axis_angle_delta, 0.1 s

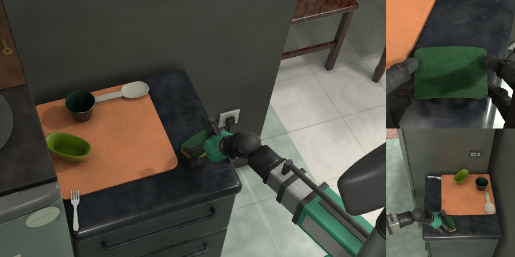R 354 647 30, 29 59 -76, 90 -43 1, 78, tips 18 -47 146, 18 47 146, -18 47 146, -18 -47 147. Camera -666 344 1534, 57 19 -80, 40 -91 7

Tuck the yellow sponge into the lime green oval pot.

position: -0.2 -0.4 0.0; rotation: -0.54 0.80 0.26 0.1; gripper: 7.7; thumb: 0.0 0.0 0.0; index: 0.0 0.0 0.0; middle: 0.0 -0.4 0.0; ring: 0.0 0.5 -0.1
